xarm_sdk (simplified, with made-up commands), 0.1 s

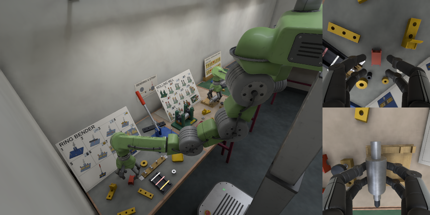R 495 -429 53, -1 1 -100, 100 -1 -1, 31, tips 19 -23 146, 18 24 146, -18 24 146, -18 -23 146. L 447 502 67, 0 0 -100, 76 65 0, 43, tips 18 29 147, 18 -29 147, -18 -29 147, -18 29 146. Base. Camera -61 698 841, 61 -55 -58, -71 -71 -7
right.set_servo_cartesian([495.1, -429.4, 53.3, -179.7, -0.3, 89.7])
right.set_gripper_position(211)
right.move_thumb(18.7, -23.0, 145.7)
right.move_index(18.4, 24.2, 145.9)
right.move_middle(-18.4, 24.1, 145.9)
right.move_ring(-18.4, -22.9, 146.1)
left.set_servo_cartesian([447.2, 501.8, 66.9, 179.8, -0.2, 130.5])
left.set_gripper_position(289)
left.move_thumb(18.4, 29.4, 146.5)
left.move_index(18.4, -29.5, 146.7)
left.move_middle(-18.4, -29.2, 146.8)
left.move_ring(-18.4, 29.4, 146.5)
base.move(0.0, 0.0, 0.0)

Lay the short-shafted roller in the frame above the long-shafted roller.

right.set_servo_cartesian([498.3, -396.0, 92.5, -179.7, -0.2, 89.7])
right.set_gripper_position(110)
right.move_thumb(18.7, 2.9, 133.9)
right.move_index(18.4, -13.6, 126.1)
right.move_middle(-18.4, -14.8, 125.8)
right.move_ring(-18.4, 15.0, 126.2)
left.set_servo_cartesian([446.0, 502.7, 66.7, 179.8, 0.0, 130.5])
left.set_gripper_position(292)
left.move_thumb(18.4, 29.7, 146.8)
left.move_index(18.4, -29.9, 146.8)
left.move_middle(-18.4, -29.5, 146.9)
left.move_ring(-18.4, 29.7, 146.5)
